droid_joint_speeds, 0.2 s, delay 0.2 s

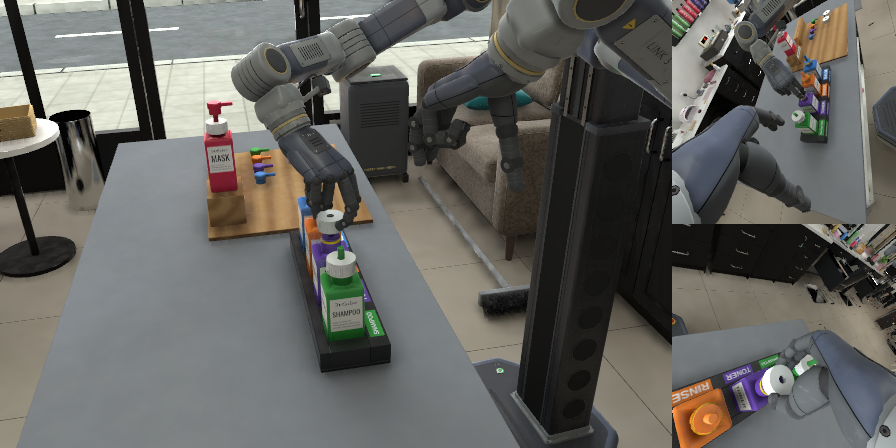R joints -20 74 -56 33 89 -85 -78, 475 189 181, 0 1 -100, -56 83 1, 35, tips 14 21 124, 23 70 125, 7 71 125, -10 43 56, -22 42 51. L joints 85 82 -54 78 110 -108 -59, 381 447 351, 0 0 -100, -48 87 0, 96, tips 15 12 123, 23 -106 124, 6 -106 125, -10 -40 66, -21 -39 60. Torso joints 647. Base. Camera 683 1043 627, -22 -86 -46, -96 26 -3

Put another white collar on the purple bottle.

[-0.01, -0.06, 0.00, -0.04, -0.02, 0.05, -0.06, 0.79, 0.000, 0.000, 0.000, 0.000, 0.000, 0.000, 0.000, 0.000, 0.000, 0.000, 0.000, 0.000, 0.000, 0.000, 0.000, 0.00, 0.00, 0.00, 0.00, 0.00, 0.00, 0.00, 0.00, 0.000, 0.000, 0.000, 0.000, 0.000, 0.000, 0.000, 0.000, 0.000, 0.000, 0.000, 0.000, 0.000, 0.000, 0.000, 0.000, 0.000, 0.000, 0.00]
